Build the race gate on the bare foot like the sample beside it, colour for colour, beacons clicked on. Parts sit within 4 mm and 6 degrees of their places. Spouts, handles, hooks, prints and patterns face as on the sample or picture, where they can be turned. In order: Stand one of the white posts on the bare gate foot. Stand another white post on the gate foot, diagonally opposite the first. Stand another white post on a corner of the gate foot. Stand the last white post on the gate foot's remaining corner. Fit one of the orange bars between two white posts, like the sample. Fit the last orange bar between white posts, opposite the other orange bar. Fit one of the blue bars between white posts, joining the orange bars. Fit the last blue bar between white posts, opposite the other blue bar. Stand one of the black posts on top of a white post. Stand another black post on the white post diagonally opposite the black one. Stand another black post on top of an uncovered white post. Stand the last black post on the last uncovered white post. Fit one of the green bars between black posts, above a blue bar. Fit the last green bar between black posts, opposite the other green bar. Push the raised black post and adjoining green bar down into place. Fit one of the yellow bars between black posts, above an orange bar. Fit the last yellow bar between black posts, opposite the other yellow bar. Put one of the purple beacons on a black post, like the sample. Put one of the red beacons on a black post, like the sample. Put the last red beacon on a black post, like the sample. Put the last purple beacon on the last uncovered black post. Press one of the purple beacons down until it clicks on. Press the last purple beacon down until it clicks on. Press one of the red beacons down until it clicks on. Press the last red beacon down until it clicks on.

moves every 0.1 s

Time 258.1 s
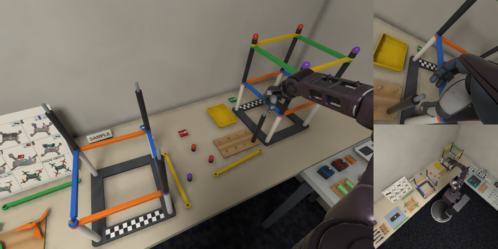C547 R579620386500600500503500600033t513516605i520562605m505562605r492534555l482532550e591556300 E477547

R499522499e494504507
R499525500
R499524500500500500500
R499523499
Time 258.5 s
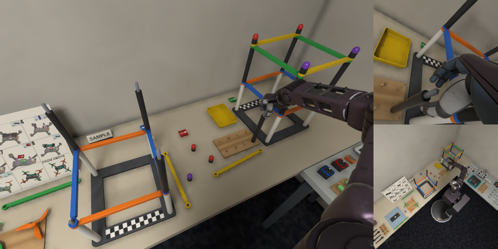C547 R579629387500600500503500600033t513516605i520562605m505562605r492534555l482532550e589558303 E477547

R499520498
R499518498
R499515499
R499513499
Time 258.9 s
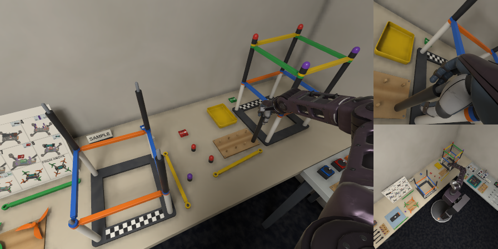C547 R579637387500600500503500600033t513516605i520562605m505562605r492534555l482532550e586561305 E477547

R499507499
hold
hold
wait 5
Rt500506499i500496500m500496500
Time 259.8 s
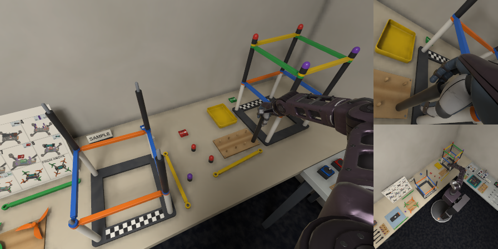C547 R579639387500600500503500600033t513516605i520562605m505562605r492534555l482532550e586562305 E477547

hold
Ri500496500m500496500
Rt499503500i500496500m500495500
Rt499503500i500496500
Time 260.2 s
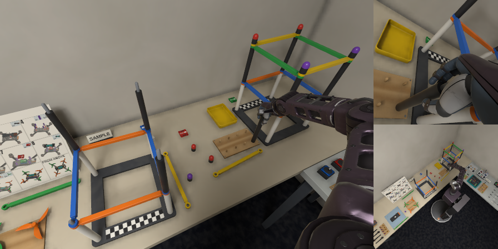C547 R579639387500600500503500600024t513521604i520558605m505558605r492534555l482532550e586562305 E477547

Ri500496500m500496500
Rt500503500i500496500m500495500
Rt500503500i500496500
Rt500503500i500496500m500495500
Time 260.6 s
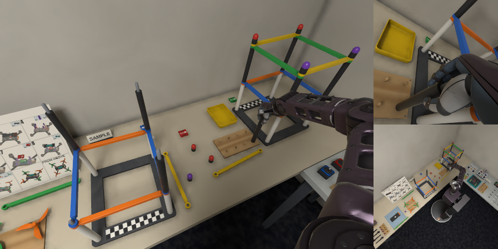C547 R579639387500600500503500600016t512524604i520553605m505553605r492534555l482532550e586562305 E477547

Rt500498500i500496500m500501500
Rt500501500i500500499m500499500
Rt501508498i500498499m500497498
Rt502514496i499497498m500494497r500500497l501500498
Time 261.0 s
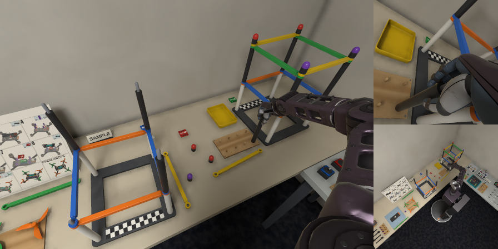C547 R579639387500600500503500600016t512524604i520551605m505552605r492534555l482532550e586562305 E477547

Rt501512497i499496499m500495498
R498495498t501510497m500495498
R498488498r500500498l501500498
R498479498i499495499m499494498r500500498
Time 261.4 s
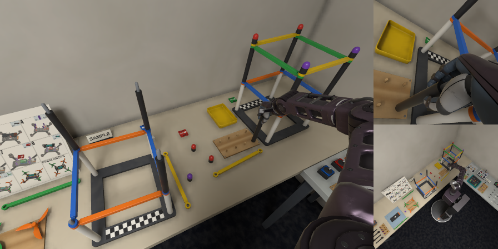C547 R579637386500600500503500600014t513525604i520552605m506552605r492534552l483532548e586561305 E477547

R498472498r500500498l501500498
R495464497t500510497r500500498l500500498
R493457496t500511497r500500498
R491450495t500512497i499494498m500493497r499500498l500500498
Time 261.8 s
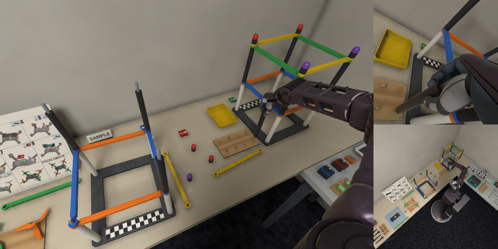C547 R577624386500600500503500600013t513525604i520551605m505552605r492534550l483532545e590556301 E477547

R491446495t501513496r499501498l500501499
R493443496l500501499
R496443497i499494498
R499443499r500501499l500501499
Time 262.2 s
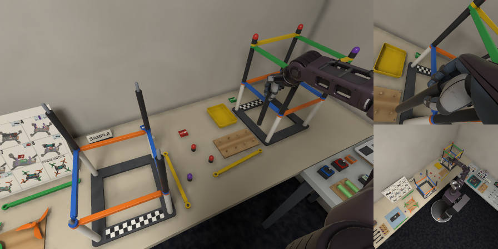C547 R575603385500600500503500600013t513526604i520551605m505552605r491534548l482533544e594552297 E477547

R502443500e499486499
R504444502e497485502
R505445503
R506452503
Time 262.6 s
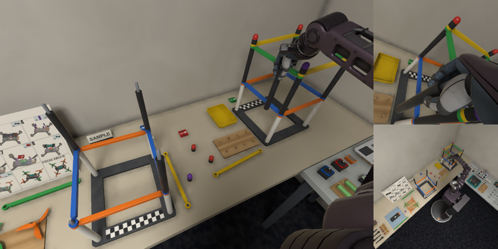C547 R577581386500600500503500600013t513526604i520551605m505552605r492535548l482534543e593547298 E477547

R504462502
R503476501
hold
hold
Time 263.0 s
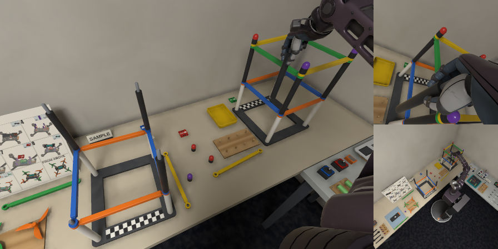C547 R578570386500600500503500600013t513526604i520551605m505552605r492535548l482534543e592544299 E477547

R499499499
hold
hold
B499503501
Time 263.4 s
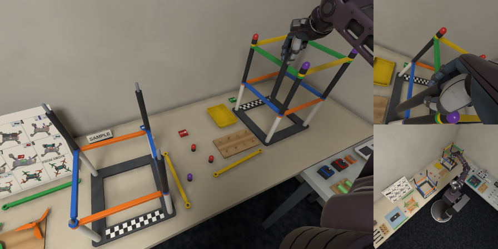C547 R578570386500600500503500600013t513526604i520551605m505552605r492535548l482534543e591544299 E477547

Rt500513496r500501499l500501500 B497509502
B495517504
B493524506
B491531508
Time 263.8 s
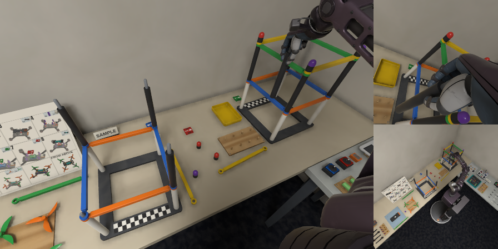C547 R578570386500600500503500600013t512526604i520551605m505552605r492536547l482535543e592544300 E477547

B489536510
B487542511
B485548513
B484553514
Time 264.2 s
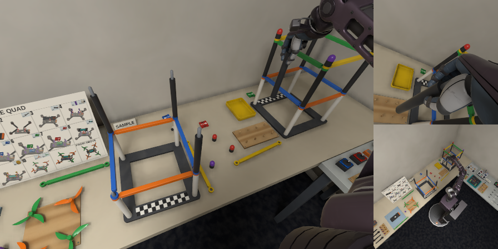C547 R578571386500600500503500600013t512526604i520551605m505552605r492536547l482535543e591544299 E477547

B483556515
B481560516
B480564517
B479567517
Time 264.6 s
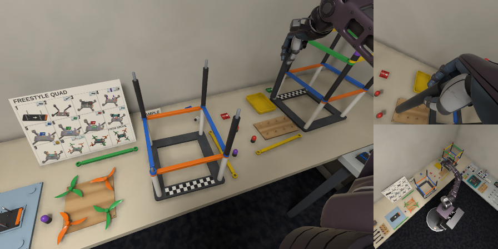C547 R578571386500600500503500600013t512526604i520551605m505552605r492536547l482535543e594544301 E477547

B478568518
B478569518
B478571519
B478571519
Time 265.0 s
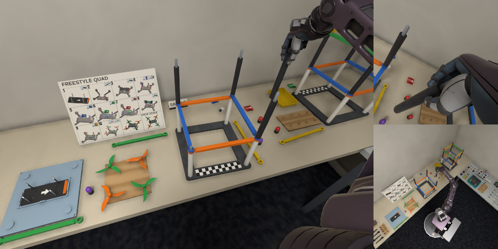C547 R578570386500600500503500600013t512526604i520551605m505551605r492536547l482535543e595544301 E477547

B478570519
B478569518
B479566517
B480563517
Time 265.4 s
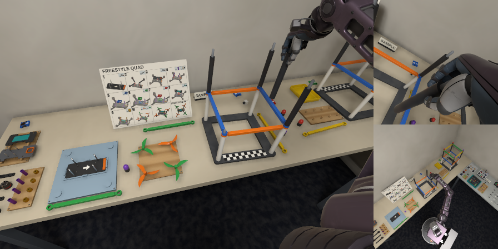C547 R579570386500600500503500600013t512526604i520551605m505551605r492536547l482535543e595544301 E477547

B481561516
B482558515
B484553514
B486547512
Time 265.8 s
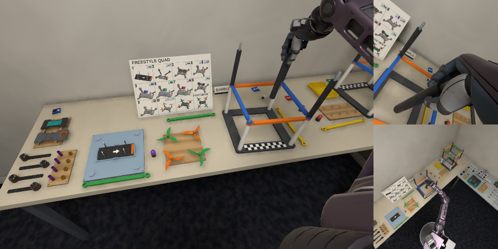C547 R579570387500600500503500600013t512526604i520551605m505551605r492536547l482535543e595544301 E477547

B487542511
B489536510
B491531508
B493524506
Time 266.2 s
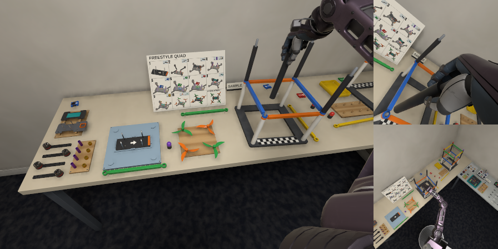C547 R579570387500600500503500600013t512526604i520551605m505551605r492536547l482535543e593544301 E477547

B494517504
B497510503
hold
hold
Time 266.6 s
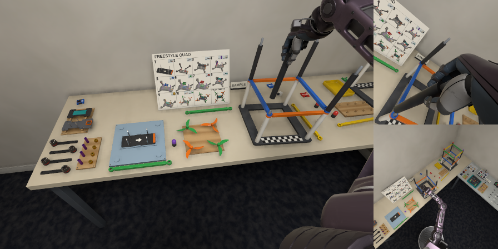C547 R579570387500600500503500600013t512526604i520551605m505551605r492536547l482535543e592544300 E477547

hold
hold
hold
Ri499493497
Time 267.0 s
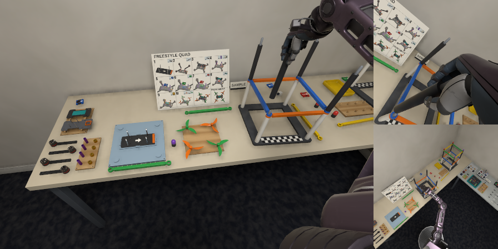C547 R578570386500600500503500600013t512526604i520551605m505551605r492536547l482535543e591544300 E477547

hold
hold
R504506499500503500500
R509512499500506500500
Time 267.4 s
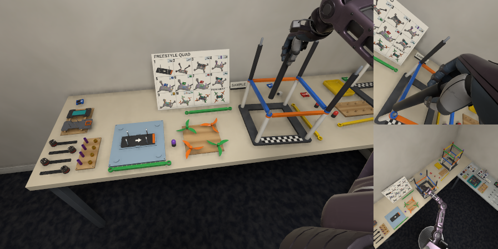C547 R580572386500600500506500600013t512526604i520551605m505551605r492536547l482535543e592544299 E477547

R512516499500508500500
R511515499500507500500
R506510499500505500500
hold
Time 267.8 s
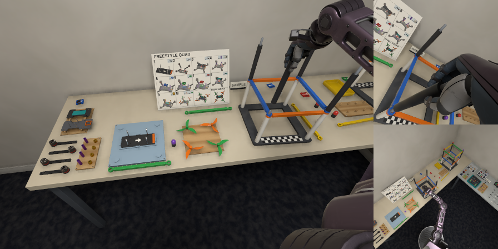C547 R583577386500600500514500599013t512526604i520551605m505551605r492536547l482535543e593546298 E477547

hold
R499499498
hold
Rt502513496l501499501
